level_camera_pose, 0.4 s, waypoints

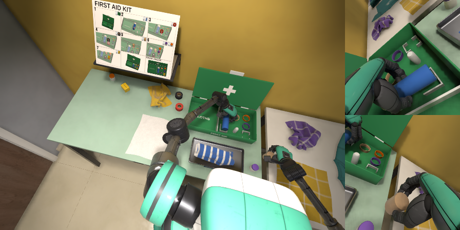R 568 876 254, 4 99 11, 43 -12 90, 33, tips 16 21 124, 24 70 125, 7 69 125, -10 43 56, -22 42 51. L 400 966 515, 1 100 1, -97 1 24, 34, tips 15 -20 124, 23 -70 125, 6 -70 125, -10 -43 56, -22 -42 51. Base. Camera 1019, 5 87 48, 100 -5 0
R642719314504599511543488590033t500500500i500500500m500500500r500500500l500500500 L600742379501600501403501524034t500500500i500500500m500500500r500500500l500500500 B500500500

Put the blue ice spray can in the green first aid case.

R642719313504599511543488590018t501520495i499490497m499492497r499500500l501499500 L600743379501600501403501524019t502479495i499511497m499509497
